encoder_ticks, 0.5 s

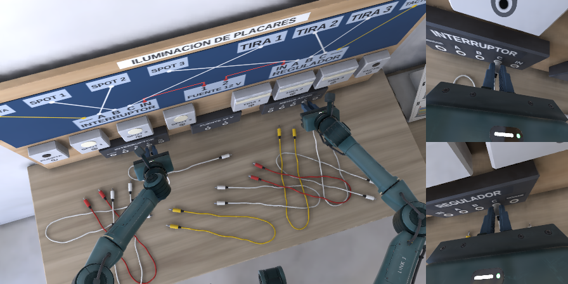R joints 83 50 -97 69 -113 36 33, 693 -372 67, 72 1 -70, 1 -100 0, 11. L joints 98 25 -121 77 -126 44 80, 685 167 66, 71 3 -70, 4 -100 0, 11. Torso joints 348. Base. Camera 334 64 1269, 26 -8 -96, -27 -96 0
2996,2615,949,2836,758,2456,2422,11,3164,2336,666,2926,610,2545,2962,11,348,0,0,2048

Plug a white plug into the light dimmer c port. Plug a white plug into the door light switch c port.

2994,2623,951,2852,736,2450,2442,0,3165,2346,668,2942,581,2548,2983,0,348,1,0,2048
